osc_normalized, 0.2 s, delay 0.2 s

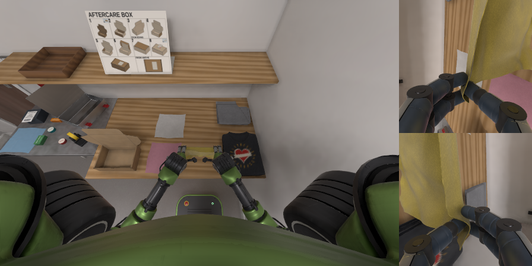R 409 -100 269, 82 0 -57, 57 0 82, 0, tips 0 -5 146, 12 3 147, -12 6 148. L 409 98 269, 82 0 -57, -57 0 -82, 0, tips 0 4 146, 12 -6 148, -12 -2 147. Base. Head 0 60. Camera 98 0 1007, 50 0 -87, 0 -100 0

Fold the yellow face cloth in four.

[-0.004, 0.002, -0.062, 0.000, 0.000, 0.000, 1.00, 0.000, 0.000, 0.000, 0.000, 0.000, 0.000, 0.000, 0.000, 0.000, -0.004, -0.003, -0.063, 0.000, 0.000, 0.000, 1.00, 0.000, 0.000, 0.000, 0.000, 0.000, 0.000, 0.000, 0.000, 0.000, 0.000, 0.000, 0.000, 0.000, 0.000]
